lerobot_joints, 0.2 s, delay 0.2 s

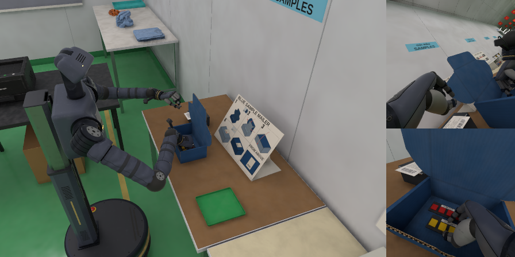R joints 50 25 -71 97 30 -59 78, 546 30 21, -6 42 -90, 100 4 -5, 13, tips 16 27 125, 16 65 126, 7 45 64, -10 43 57, -22 42 52. L joints 16 54 -23 95 -28 30 85, 579 236 161, 56 -61 -56, -37 41 -83, 0, tips 15 -37 124, 16 -56 125, 6 -43 74, -10 -40 66, -22 -39 60. Torso joints 682. Base. Camera 202 -1211 1131, 24 76 -61, 95 -31 0
{"right_j1.pos": 49.7, "right_j2.pos": 24.5, "right_j3.pos": -71.1, "right_j4.pos": 97.0, "right_j5.pos": 30.4, "right_j6.pos": -59.3, "right_j7.pos": 77.6, "right_grip.pos": 13, "right_thumb_x.pos": 16.0, "right_thumb_y.pos": 27.2, "right_thumb_z.pos": 124.6, "right_index_x.pos": 15.7, "right_index_y.pos": 64.9, "right_index_z.pos": 125.6, "right_middle_x.pos": 6.7, "right_middle_y.pos": 44.9, "right_middle_z.pos": 64.2, "right_ring_x.pos": -9.7, "right_ring_y.pos": 42.6, "right_ring_z.pos": 56.8, "right_little_x.pos": -21.7, "right_little_y.pos": 41.7, "right_little_z.pos": 51.7, "left_j1.pos": 15.9, "left_j2.pos": 54.1, "left_j3.pos": -23.1, "left_j4.pos": 95.3, "left_j5.pos": -28.3, "left_j6.pos": 30.3, "left_j7.pos": 84.6, "left_grip.pos": 0, "left_thumb_x.pos": 15.0, "left_thumb_y.pos": -37.1, "left_thumb_z.pos": 124.1, "left_index_x.pos": 16.2, "left_index_y.pos": -56.1, "left_index_z.pos": 125.4, "left_middle_x.pos": 6.1, "left_middle_y.pos": -43.5, "left_middle_z.pos": 74.4, "left_ring_x.pos": -10.5, "left_ring_y.pos": -39.8, "left_ring_z.pos": 66.2, "left_little_x.pos": -21.8, "left_little_y.pos": -39.0, "left_little_z.pos": 59.8, "t1.pos": 681.9, "forward.pos": 0.0, "left.pos": 0.0, "turn_left.pos": 0.0}

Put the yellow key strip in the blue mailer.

{"right_j1.pos": 49.6, "right_j2.pos": 24.4, "right_j3.pos": -71.2, "right_j4.pos": 96.6, "right_j5.pos": 30.4, "right_j6.pos": -59.2, "right_j7.pos": 77.5, "right_grip.pos": 22, "right_thumb_x.pos": 14.9, "right_thumb_y.pos": 21.6, "right_thumb_z.pos": 124.3, "right_index_x.pos": 14.8, "right_index_y.pos": 72.5, "right_index_z.pos": 125.7, "right_middle_x.pos": 6.7, "right_middle_y.pos": 43.5, "right_middle_z.pos": 69.4, "right_ring_x.pos": -9.6, "right_ring_y.pos": 40.3, "right_ring_z.pos": 65.9, "right_little_x.pos": -20.4, "right_little_y.pos": 39.1, "right_little_z.pos": 58.8, "left_j1.pos": 16.0, "left_j2.pos": 54.1, "left_j3.pos": -23.2, "left_j4.pos": 95.2, "left_j5.pos": -28.4, "left_j6.pos": 30.3, "left_j7.pos": 84.7, "left_grip.pos": 0, "left_thumb_x.pos": 15.2, "left_thumb_y.pos": -37.7, "left_thumb_z.pos": 124.4, "left_index_x.pos": 16.1, "left_index_y.pos": -56.4, "left_index_z.pos": 125.5, "left_middle_x.pos": 6.1, "left_middle_y.pos": -43.5, "left_middle_z.pos": 75.0, "left_ring_x.pos": -10.6, "left_ring_y.pos": -39.8, "left_ring_z.pos": 66.1, "left_little_x.pos": -21.5, "left_little_y.pos": -38.9, "left_little_z.pos": 60.0, "t1.pos": 681.6, "forward.pos": 0.0, "left.pos": 0.0, "turn_left.pos": 0.0}
